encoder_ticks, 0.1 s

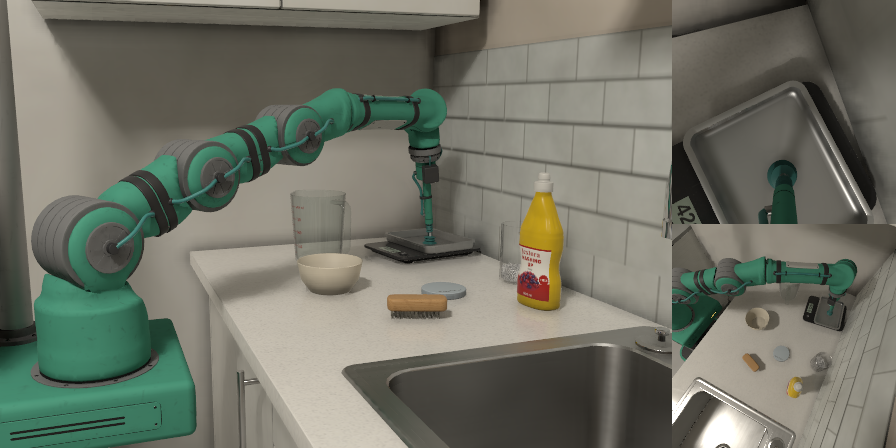R joints -27 67 -4 28 -23 91 98, 787 398 17, 16 16 -97, 98 -16 14, 40. Torso joints 511. Camera 80 -1001 345, 32 93 -18, 95 -32 0
1738,2808,2007,2366,1786,3084,3166,40,511

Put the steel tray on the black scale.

1744,2701,2062,2461,1836,2995,3187,40,511
